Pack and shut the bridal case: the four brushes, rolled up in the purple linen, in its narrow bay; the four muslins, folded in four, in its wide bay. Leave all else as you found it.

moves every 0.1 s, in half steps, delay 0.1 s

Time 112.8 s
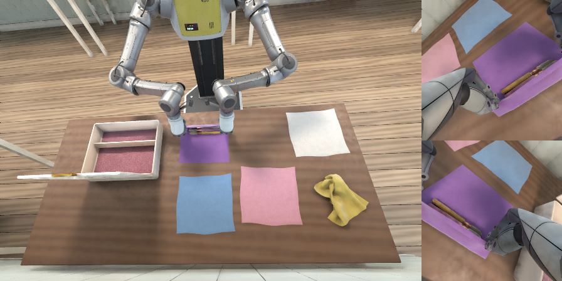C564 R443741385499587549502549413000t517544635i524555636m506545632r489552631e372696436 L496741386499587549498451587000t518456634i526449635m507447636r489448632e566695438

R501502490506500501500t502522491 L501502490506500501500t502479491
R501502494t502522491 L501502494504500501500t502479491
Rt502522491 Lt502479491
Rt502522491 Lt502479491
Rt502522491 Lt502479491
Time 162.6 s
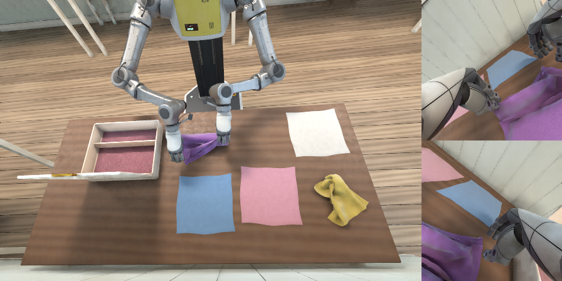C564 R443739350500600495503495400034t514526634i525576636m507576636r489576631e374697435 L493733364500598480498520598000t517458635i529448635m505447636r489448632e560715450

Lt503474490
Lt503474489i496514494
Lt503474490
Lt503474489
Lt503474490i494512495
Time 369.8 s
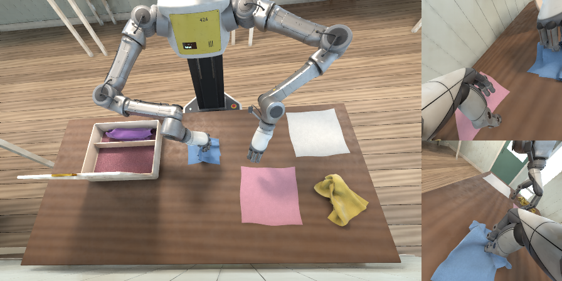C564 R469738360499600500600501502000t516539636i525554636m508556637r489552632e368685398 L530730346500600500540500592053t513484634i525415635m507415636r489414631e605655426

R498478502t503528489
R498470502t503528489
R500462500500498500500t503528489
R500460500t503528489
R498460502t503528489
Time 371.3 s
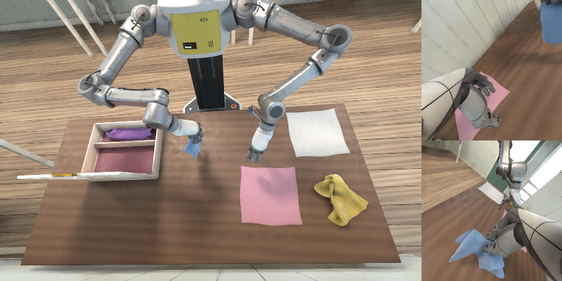C564 R462709357499600500600501503000t516539636i525554636m508556637r489552632e362669397 L530730346500600500540500592053t513484634i525415635m507415636r489414631e605655426

R469476494t503528489e481476507
R471478494t503528489
R473480494t503528489
R478486495t503528489
R486490498t503528489
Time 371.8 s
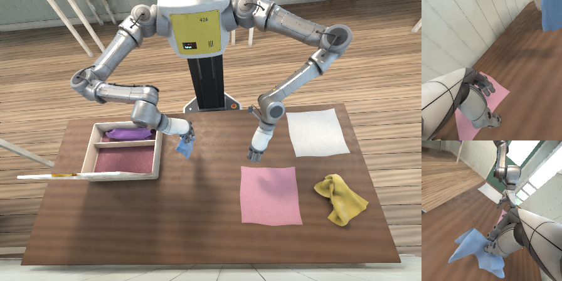C564 R453703355499600500600501503000t516539636i525554636m508556637r489552632e356663399 L530730346500600500540500592053t513484634i525415635m507415636r489414631e605655426

R492494501t503528489
R496498501t503528489
Rt503528489
Rt503528489
Rt503528489
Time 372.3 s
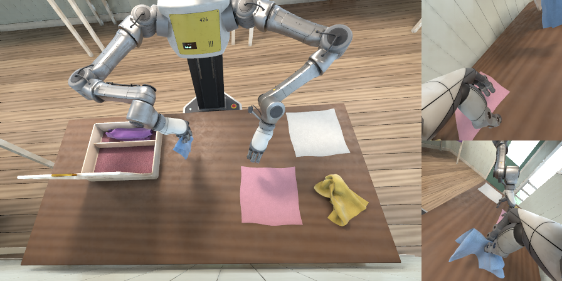C564 R452702355499600500600501503000t516539636i525554636m508556637r489552632e356663399 L530730346500600500540500592053t513484634i525415635m507415636r489414631e605655426

Rt503528489
Rt503528489
Rt503528489
Rt503528489
R498500502t503528489
R494498503500504500500t503528489
R487496506500508500500t503528489
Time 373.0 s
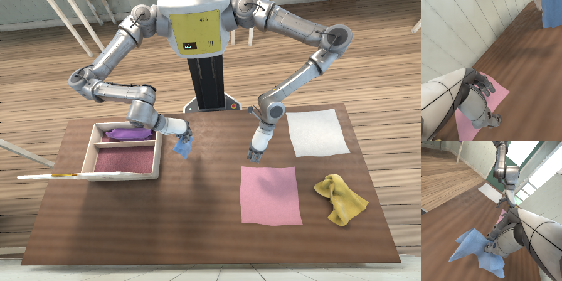C564 R452702355499600500600501502000t516539636i525554636m508556637r489552632e355663400 L530730346500600500540500592053t513484634i525415635m507415636r489414631e605655426

R478494511498512500500t503528489
R468490516500518500500t503528489
R455484518500524500500t503528489
R447480521500528500500t503528489
R444480523500532500500t503528489
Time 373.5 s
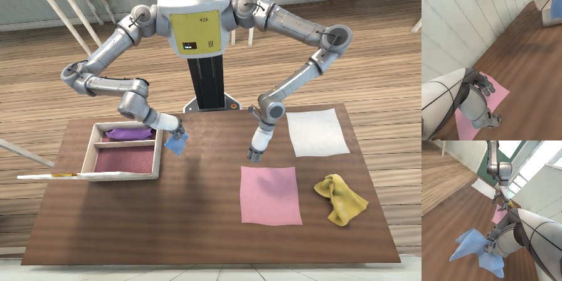C564 R442698359499600500598501482000t516539636i525554636m508556637r489552632e344659408 L530730346500600500540500592053t513484634i525415635m507415636r489414631e605655426

R442480524500532498500t503528489
R440482524500532498500t503528489
R438486524500532500500t503528489
R434490523500532500500t503528489
R432492521500532500500t503528489
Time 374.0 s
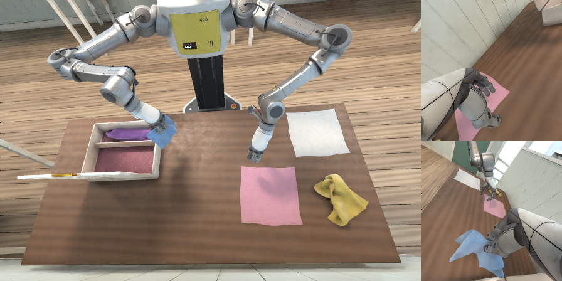C564 R425693365500600499588499453000t516539636i525554636m508556637r489552632e330653424 L530730346500600500540500592053t513484634i525415635m507415636r489414631e605655426

R430496521502530500500t503528489
R429498520502528500500t503528489
R429500520500528502500t503528489
R429502520500528502500t503528489
R430502521500528500500t503528489
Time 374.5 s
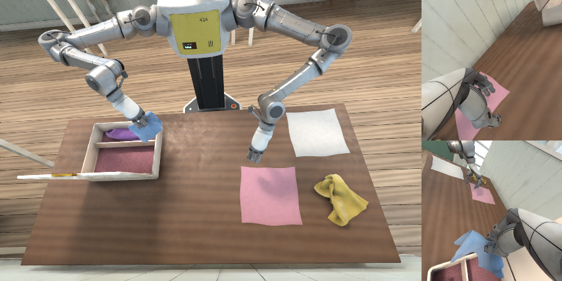C564 R405693370500600500572500430000t516539636i525554636m508556637r489552632e320645444 L530730346500600500540500592053t513484634i525415635m507415636r489414631e605655426

R430500521500528500500t503528489
R429500520500528500500t503528489
R429502518500528500500t503528489
R430502521502528502500t503528489
R430500521502528502500t503528489
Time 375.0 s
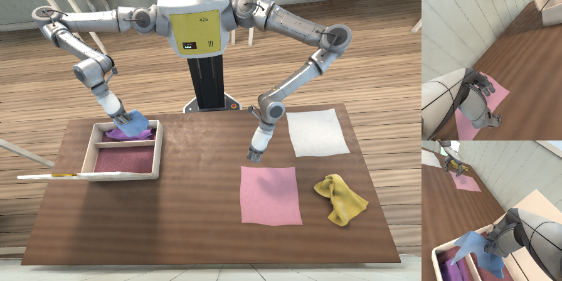C564 R386693375500600500550500414000t516539636i525554636m508556637r489552632e316632464 L530730346500600500540500592053t513484634i525415635m507415636r489414631e605655426

R429500518500528500500t503528489
R429502520500528500500t503528489
R429502520500528502500t503528489
R429502518500528502500t503528489
R429506516500526500500t503528489
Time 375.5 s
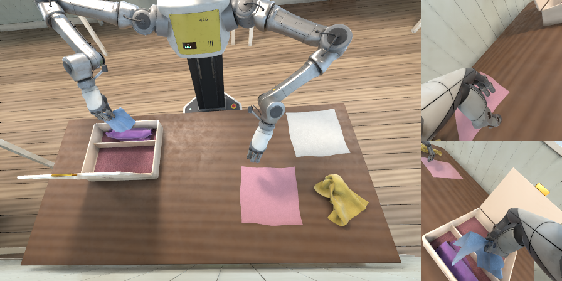C564 R366693380500600500526500403000t516539636i525554636m508556637r489552632e320617480 L530730346500600500540500592053t513484634i525415635m507415636r489414631e605655426

R430512512500526500500t503528489e512474530
R432518509500524502500t503528489e505488521
R437522505500520502500t503528489
R447522503500514500500t503528489
R462518501500510500500t503528489
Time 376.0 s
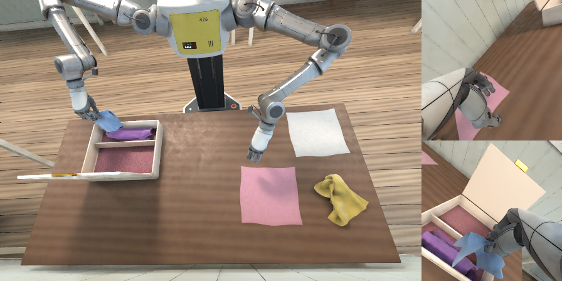C564 R348697382500600500506500400000t516539636i525554636m508556637r489552632e322613485 L530730346500600500540500592053t513484634i525415635m507415636r489414631e605655426

R473512502500508502500t503528489
R484508502t503528489
R492506499t503528489
R499506496500502500500t503528489
R501512490t503528489
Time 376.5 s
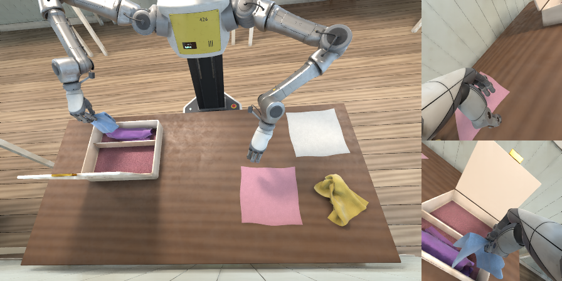C564 R344700381500600500502500400000t516539636i525554636m508556637r489552632e322613484 L530730346500600500540500592053t513484634i525415635m507415636r489414631e605655426

R502516484t503528489
R501522478t503528489
R502526474t503528489
R502528474t503528489
R502528474t503528489
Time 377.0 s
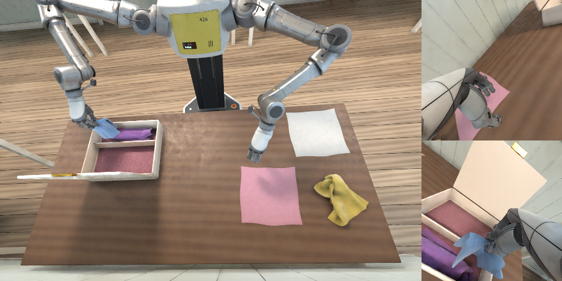C564 R344706374500600500502500400000t516539636i525554636m508556637r489552632e318622478 L530730346500600500540500592053t513484634i525415635m507415636r489414631e605655426

R502530474t503528489
R500530474t503528489
R502530474498500500500t503528489
R502530474t503528489
R502530474t503528489
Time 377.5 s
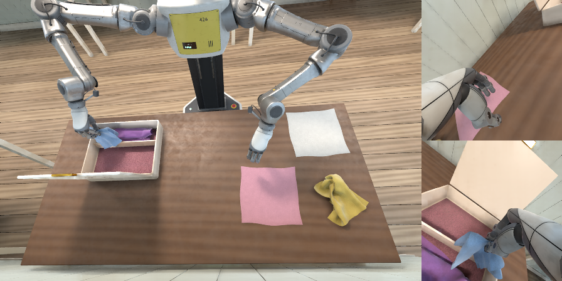C564 R344714366500600500502500400000t516539636i525554636m508556637r489552632e316632470 L530730346500600500540500592053t513484634i525415635m507415636r489414631e605655426

R502530474t503528489
R502530474t503528489
R502530474t503528489
R500530474498500502500t503528489
R499530476496500501500t503528489
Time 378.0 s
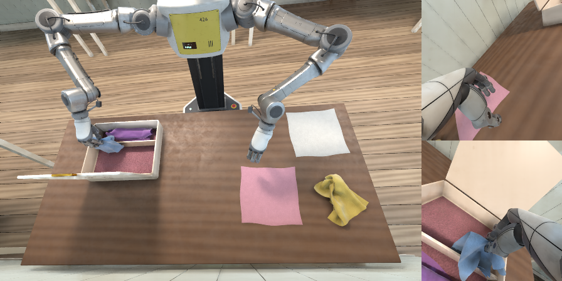C564 R344722359500600500502500400000t516539636i525554636m508556637r489552632e315642463 L530730346500600500540500592053t513484634i525415635m507415636r489414631e605655426

R501530476t503528489
R502530474496500499500t503528489
R502530474496500499500t503528489
R502530474494500501500t503528489
R502530474494500501500t503528489
